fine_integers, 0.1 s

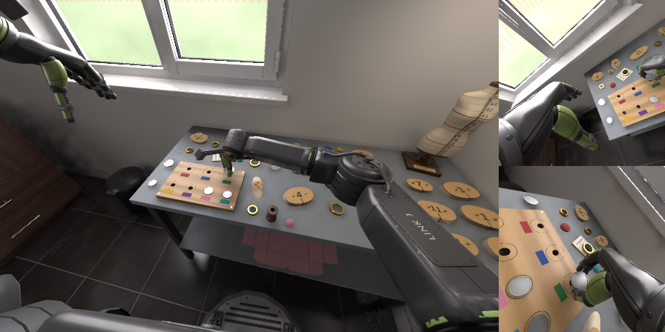R 547 154 58, 0 1 -100, 90 43 0, 35, tips 15 21 124, 24 70 125, 6 72 125, -10 43 56, -22 42 51. L 424 419 360, 0 0 -100, -100 0 0, 96, tips 15 12 123, 21 -106 124, 4 -106 125, -13 -107 122, -28 -104 102. Base. Head 7 45. Camera 103 14 529, 70 9 -70, 13 -99 0
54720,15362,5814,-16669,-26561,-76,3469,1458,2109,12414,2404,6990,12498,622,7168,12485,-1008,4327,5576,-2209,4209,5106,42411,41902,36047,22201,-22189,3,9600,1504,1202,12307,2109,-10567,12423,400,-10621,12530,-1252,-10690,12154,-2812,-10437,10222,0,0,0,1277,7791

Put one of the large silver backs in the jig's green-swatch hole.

54733,15338,5801,-16677,-26552,-72,1980,1658,3809,12114,2276,6306,12369,606,6351,12264,-1036,4267,5588,-2157,4170,5110,42407,41883,36055,22202,-22192,1,9600,1504,1202,12307,2109,-10567,12423,400,-10621,12530,-1252,-10690,12154,-2812,-10437,10222,1,6,1,1276,7791
